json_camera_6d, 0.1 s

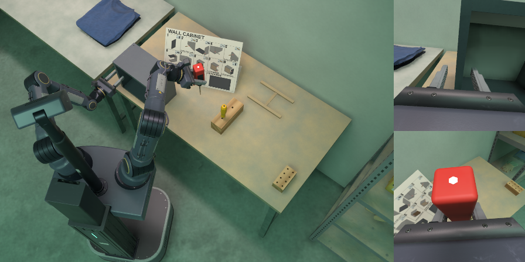R 21 -237 1796, 77 4 63, 31 84 -44, 42. L -429 -302 2195, 64 -70 33, 77 55 -32, 50. Base. Camera 1924, -4 -45 -89
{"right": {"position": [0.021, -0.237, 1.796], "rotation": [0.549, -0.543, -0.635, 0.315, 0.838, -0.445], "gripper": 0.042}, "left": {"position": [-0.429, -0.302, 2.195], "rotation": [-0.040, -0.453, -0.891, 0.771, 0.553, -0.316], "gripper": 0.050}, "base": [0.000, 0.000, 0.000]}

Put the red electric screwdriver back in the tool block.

{"right": {"position": [0.055, -0.253, 1.837], "rotation": [0.570, -0.466, -0.677, 0.176, 0.874, -0.453], "gripper": 0.032}, "left": {"position": [-0.458, -0.281, 2.181], "rotation": [-0.013, -0.505, -0.863, 0.800, 0.512, -0.312], "gripper": 0.050}, "base": [0.000, 0.000, 0.000]}
